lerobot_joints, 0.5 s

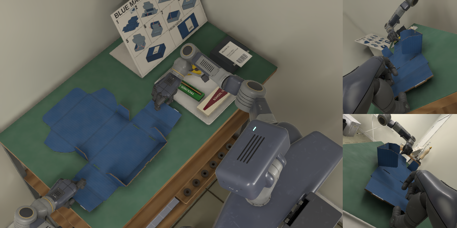R joints 37 69 -70 28 123 -96 -104, 567 -235 22, -2 43 -90, -3 90 43, 25, tips 17 19 106, 16 75 107, 6 43 74, -10 40 66, -22 39 60. L joints 43 58 -54 47 106 -93 -93, 547 223 23, 2 -43 -90, -5 90 -43, 25, tips 16 -20 105, 16 -76 107, 6 -44 74, -10 -40 66, -22 -39 60. Torso joints 499. Base. Camera -93 506 1604, 33 -40 -85, -75 -66 2
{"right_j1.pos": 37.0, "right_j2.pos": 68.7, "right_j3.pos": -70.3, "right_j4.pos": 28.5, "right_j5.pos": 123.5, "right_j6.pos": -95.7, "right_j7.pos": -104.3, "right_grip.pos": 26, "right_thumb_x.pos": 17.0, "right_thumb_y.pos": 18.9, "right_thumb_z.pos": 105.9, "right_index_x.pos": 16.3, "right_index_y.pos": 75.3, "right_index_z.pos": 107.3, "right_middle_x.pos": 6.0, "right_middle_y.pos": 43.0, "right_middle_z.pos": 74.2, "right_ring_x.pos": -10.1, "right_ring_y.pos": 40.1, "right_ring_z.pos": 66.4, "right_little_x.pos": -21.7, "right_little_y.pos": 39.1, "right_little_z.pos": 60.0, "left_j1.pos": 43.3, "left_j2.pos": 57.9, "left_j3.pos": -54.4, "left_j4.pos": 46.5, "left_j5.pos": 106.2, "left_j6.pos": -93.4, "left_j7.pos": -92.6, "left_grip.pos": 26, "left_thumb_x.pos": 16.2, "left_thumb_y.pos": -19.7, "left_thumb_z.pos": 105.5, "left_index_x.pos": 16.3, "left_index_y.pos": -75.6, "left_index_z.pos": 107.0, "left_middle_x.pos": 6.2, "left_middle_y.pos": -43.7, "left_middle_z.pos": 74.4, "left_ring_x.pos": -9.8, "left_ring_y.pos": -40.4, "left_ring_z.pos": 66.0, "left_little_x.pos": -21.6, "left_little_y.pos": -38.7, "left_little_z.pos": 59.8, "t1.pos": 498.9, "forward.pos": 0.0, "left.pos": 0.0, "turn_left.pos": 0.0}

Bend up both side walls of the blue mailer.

{"right_j1.pos": 36.3, "right_j2.pos": 68.8, "right_j3.pos": -70.8, "right_j4.pos": 28.1, "right_j5.pos": 124.7, "right_j6.pos": -95.8, "right_j7.pos": -104.4, "right_grip.pos": 22, "right_thumb_x.pos": 16.9, "right_thumb_y.pos": 23.5, "right_thumb_z.pos": 104.2, "right_index_x.pos": 16.0, "right_index_y.pos": 75.7, "right_index_z.pos": 107.1, "right_middle_x.pos": 6.0, "right_middle_y.pos": 43.0, "right_middle_z.pos": 74.3, "right_ring_x.pos": -10.1, "right_ring_y.pos": 40.5, "right_ring_z.pos": 66.2, "right_little_x.pos": -20.9, "right_little_y.pos": 39.1, "right_little_z.pos": 59.8, "left_j1.pos": 43.0, "left_j2.pos": 57.9, "left_j3.pos": -55.1, "left_j4.pos": 46.5, "left_j5.pos": 107.1, "left_j6.pos": -93.0, "left_j7.pos": -92.6, "left_grip.pos": 22, "left_thumb_x.pos": 16.1, "left_thumb_y.pos": -22.9, "left_thumb_z.pos": 105.0, "left_index_x.pos": 16.2, "left_index_y.pos": -75.6, "left_index_z.pos": 107.0, "left_middle_x.pos": 6.2, "left_middle_y.pos": -43.4, "left_middle_z.pos": 74.1, "left_ring_x.pos": -9.8, "left_ring_y.pos": -40.1, "left_ring_z.pos": 66.0, "left_little_x.pos": -21.3, "left_little_y.pos": -39.2, "left_little_z.pos": 59.7, "t1.pos": 498.8, "forward.pos": 0.0, "left.pos": 0.0, "turn_left.pos": 0.0}
